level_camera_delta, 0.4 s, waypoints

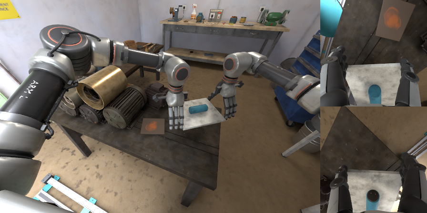R 311 431 488, 1 100 -1, 39 -1 -92, 126, tips 0 -76 145, 23 74 147, 0 74 147, -23 74 146. L 64 432 422, 0 100 -1, -11 1 99, 126, tips 0 76 145, 23 -74 147, 0 -74 147, -23 -74 147. Base. Camera 594, 0 66 75, 100 0 0

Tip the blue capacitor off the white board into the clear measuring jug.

R463419471500528501500t500497498i500500500m500500500r500501500 L464419537500531500500t500502499r500501501 B500500500
